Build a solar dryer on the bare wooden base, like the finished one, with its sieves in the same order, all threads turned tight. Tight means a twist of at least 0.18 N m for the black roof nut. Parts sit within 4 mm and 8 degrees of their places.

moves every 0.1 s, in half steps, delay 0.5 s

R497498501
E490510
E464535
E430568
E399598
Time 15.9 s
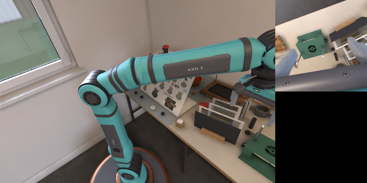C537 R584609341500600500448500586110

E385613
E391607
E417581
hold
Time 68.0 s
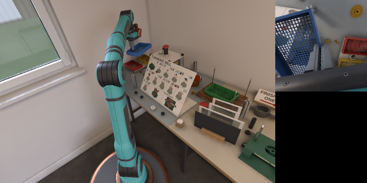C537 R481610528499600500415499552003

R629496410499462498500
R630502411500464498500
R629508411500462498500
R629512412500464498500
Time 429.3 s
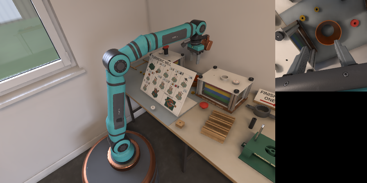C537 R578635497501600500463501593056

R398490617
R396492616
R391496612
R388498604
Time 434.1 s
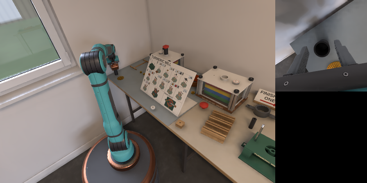C537 R419674580491594532596500527056

hold
R499498498500500500491
R499496498
R499496498500500500491
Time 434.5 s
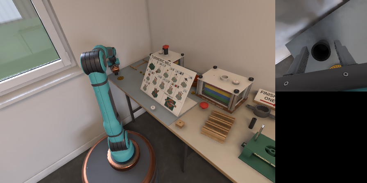C537 R419678580491594532596500527056

hold
hold
hold
R501484498500500500491
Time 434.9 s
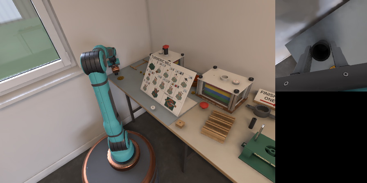C537 R419678580490594533596500527038

R501468498
R501436498
R499412498
R501390498
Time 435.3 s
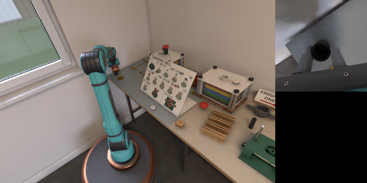C537 R419678580490594533596500527034

R505380495
R519376491
R538378484
R563390474
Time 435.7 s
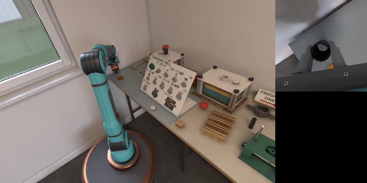C537 R419669580490594533596500527034

R587404464
R611426455
R627444449501500498500
R636458447
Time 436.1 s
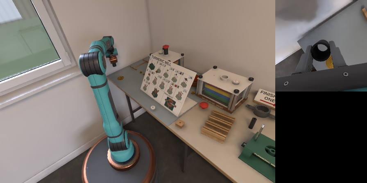C537 R422648579490594533596500527034

R640462447
R641466445
R641464443
R639466442
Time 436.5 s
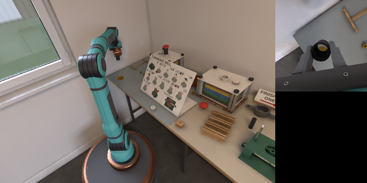C537 R439634572490594533596501528034

R639466443
R639468442
R640470441
R639474436
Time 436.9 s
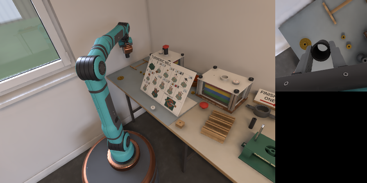C537 R464628563490594533596500528034

R638476432
R635478429
R634480424
R633484422
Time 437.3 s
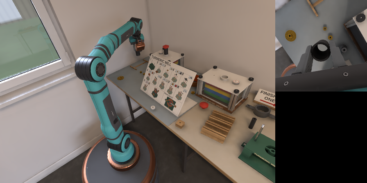C537 R489622553490594533596500528034

R632486417
R630490417
R629492414
R625496411
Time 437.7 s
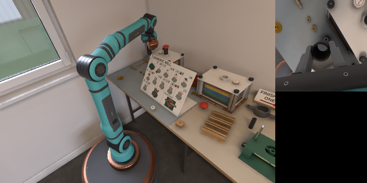C537 R513618541490594533596500528034

R625500407
R623504404
R621504400
R619506399
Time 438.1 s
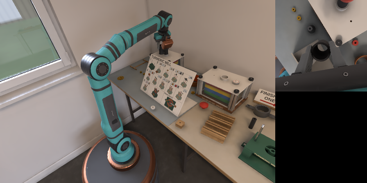C537 R536616527490594533596500528034

R615510396
R613512395
R610516394
R610516392
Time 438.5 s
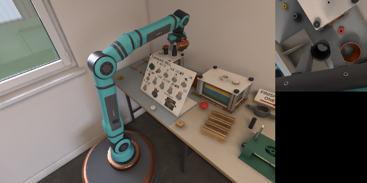C537 R558617510490594533596500528034

R608518392
R610518392
R608518392
R608518394
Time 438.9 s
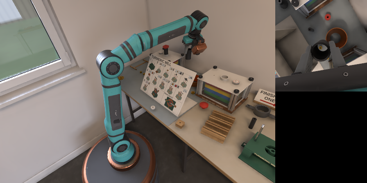C537 R578618492490594534596500528034

R603520396
R593524408
R578530423
R555532447
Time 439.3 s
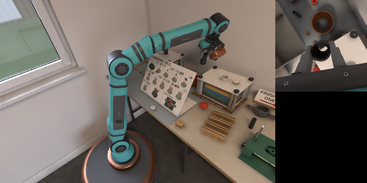C537 R597621473490594533596500528034

R532528470
R510516488
R501506496
hold
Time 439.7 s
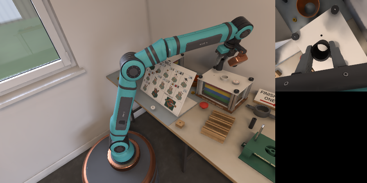C537 R614626456490594533596500528034

hold
hold
hold
hold
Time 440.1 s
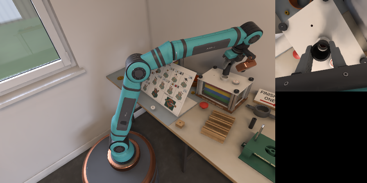C537 R619630452491594533596500527034

R495498503
R495498505
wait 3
R498504501499500504500
R499512502498500508500
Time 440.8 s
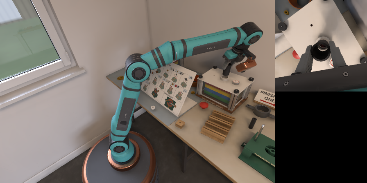C537 R618630452491594533596500527034

R499518502497500510500
R501520502497500510500
R498516501
R498512501
R496506501
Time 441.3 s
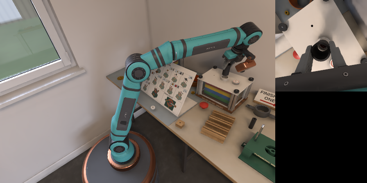C537 R618631453489594533596502527034

R498502501
hold
R500500500
R500500500
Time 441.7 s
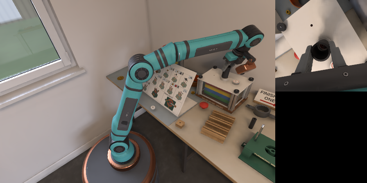C537 R619635453485594531596506527034

R500500500
R498500501501500496500
R496500501502500494500
R494500500503500490500
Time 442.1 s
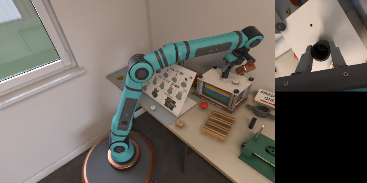C537 R619635453485594532596506527034

R494498500501500490500
R494498500
hold
hold
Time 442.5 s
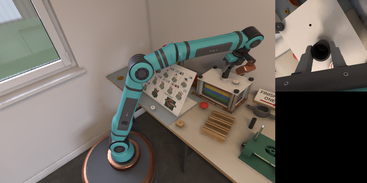C537 R619636453486594532596505527034

hold
hold
R496502499
R496508499
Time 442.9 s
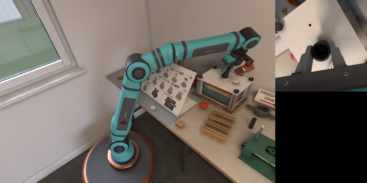C537 R618636453490594532596501527034

R498514499
R498512501
R498508501
hold
hold
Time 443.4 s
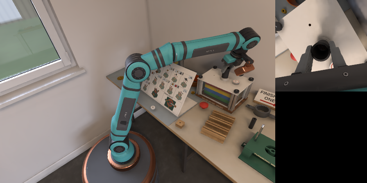C537 R618637453490594532596501528034

R498498501500500500514
hold
hold
hold
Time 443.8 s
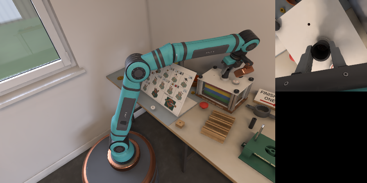C537 R619639453490594532596501528034

hold
hold
R496484499
R496468499
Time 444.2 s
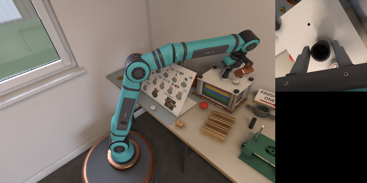C537 R619639453490594532596501528048

R496446499
R492436498
R474440488
R449454473500500500526
R414472452496500499500
R390488435495500496500
R377510427493500496500
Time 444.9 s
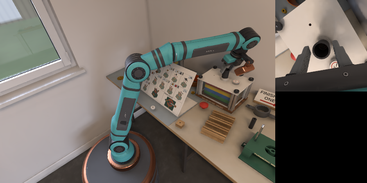C537 R618634452490594532596501527048

R381532429492500498500
R401560440492500498500
R422584453492500498500
R447602468492500498500
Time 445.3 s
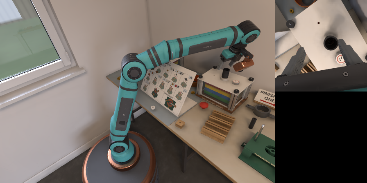C537 R609627447490594532596501527074

R468610481
R484612491
R493612496
R496608499
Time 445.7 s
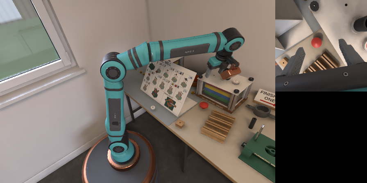C537 R590634435492596528596500527074

R498602501
R498582501
R498556499
R498528499
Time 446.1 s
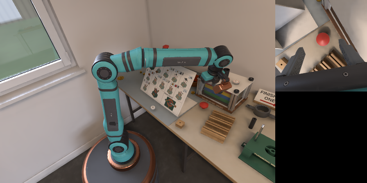C537 R584653431493596526596500527074

hold
hold
hold
R498508501
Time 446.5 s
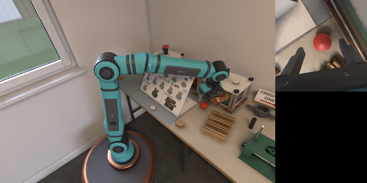C537 R584671431493596525596500527074

R498524501
R498546501
R498556501
R496552501
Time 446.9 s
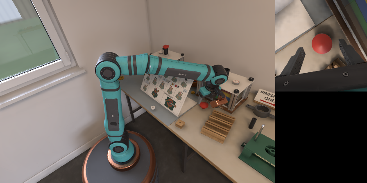C537 R584674431493596525596500527074

R498538501
R498518499
R498506499
hold
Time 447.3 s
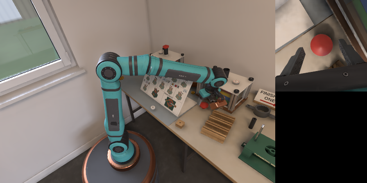C537 R584680431493596525596500527074

R498496501498500499491
R498496501
R498498501500500500491
hold
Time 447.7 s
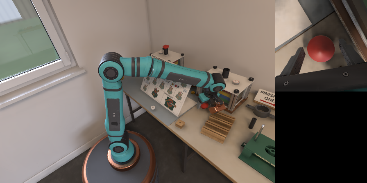C537 R584686431493596525596500527074

R498498499500500500491
hold
hold
hold
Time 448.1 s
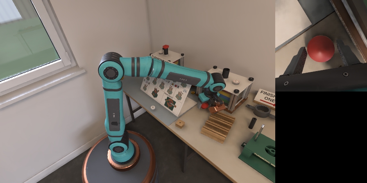C537 R584686432493597525596500527056

R498484501500500500491
R498466501
R498436501
R498410499
R498390501
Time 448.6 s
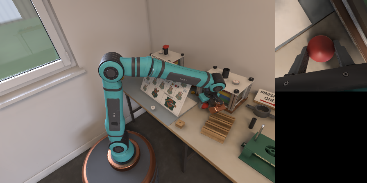C537 R584686431493597525596500527052

R498380501
R498376501500498500500
R498376501500496500500
R499376502500492500500
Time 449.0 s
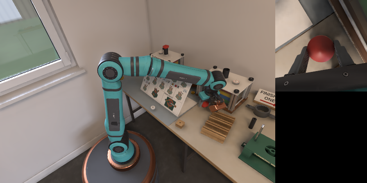C537 R584679432493597525596500527052

R504376507500488500500
R521378515502484501500
R538384525502482501500
R564400540502480501500
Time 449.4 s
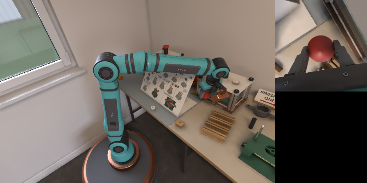C537 R584658432493597524596500528052

R585416552500480500500
R605440564500480500500
R616462569500482500500
R610484566502484501500
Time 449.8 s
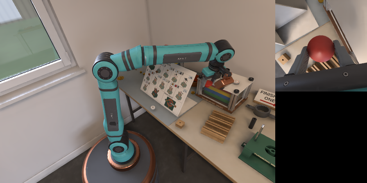C537 R586637433491597524594500535052

R594498557503488499500
R564510541
R536514526501498498500
R513512510
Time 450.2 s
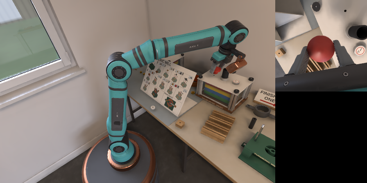C537 R602623442488597522589500546052

R502506504
hold
hold
hold
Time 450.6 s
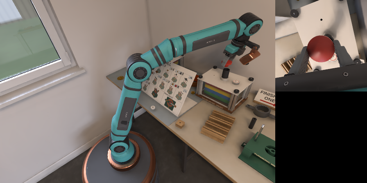C537 R617623451486597522586500552052

R498508499
R498518499
R498524499
R497524501
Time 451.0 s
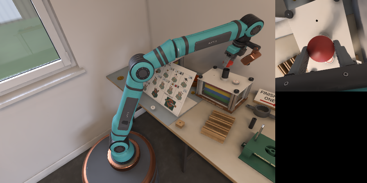C537 R619624452487597522586500552052

R497522501
R497520501
R497518501
R497512501
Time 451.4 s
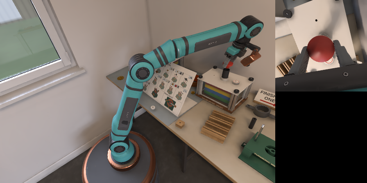C537 R619627452487597522586500552052

hold
R497502501
hold
hold
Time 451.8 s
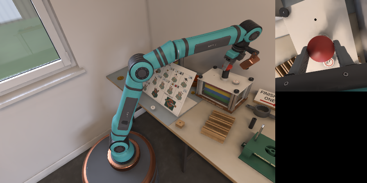C537 R619631452487597522586500552052

R497498501500500500514
hold
hold
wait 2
R497498501
